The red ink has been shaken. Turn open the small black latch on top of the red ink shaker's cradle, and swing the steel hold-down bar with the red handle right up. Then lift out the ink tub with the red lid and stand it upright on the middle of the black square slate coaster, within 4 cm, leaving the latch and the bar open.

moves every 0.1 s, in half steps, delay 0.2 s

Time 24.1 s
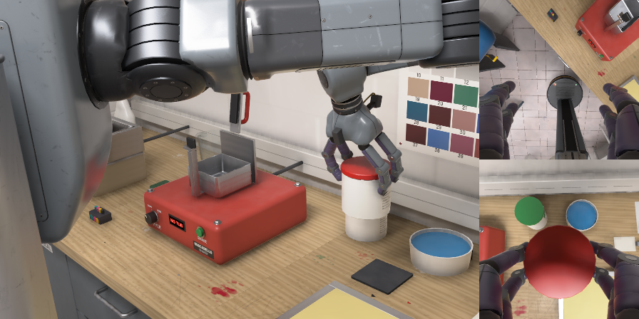C522 R561630539525594523568501426093t523443676i522556676m478556676r478446676e564531427 L396567543500600500600500496151t522588676i522412676m478412676r478588676e301522499

R521520481
R507504493
R499496496
hold
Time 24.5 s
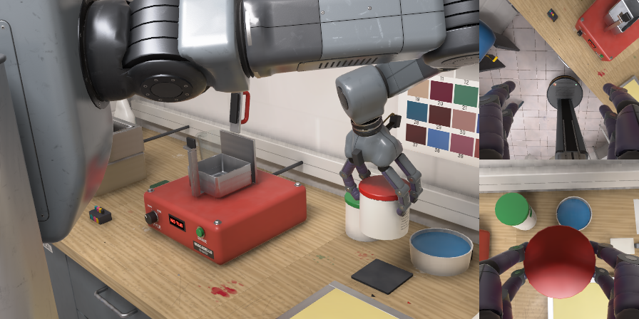C522 R568639534525594523568500426093t523443676i522556676m478556676r478446676e564529424 L396567543500600500600500496151t522588676i522412676m478412676r478588676e301522499

hold
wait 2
R496492498
hold
R496490498
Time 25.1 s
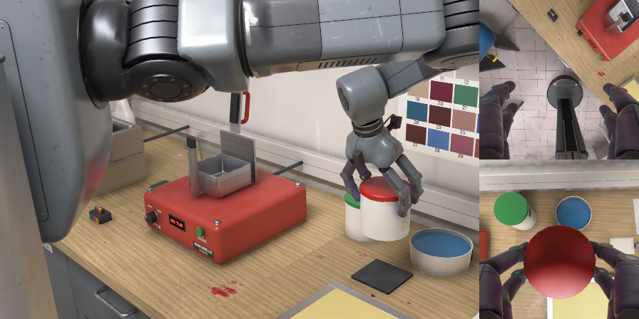C522 R568639534525594523568500426093t523443676i522556676m478556676r478446676e564529424 L396567543500600500600500496151t522588676i522412676m478412676r478588676e301522499

hold
hold
hold
R497506499
R496522498
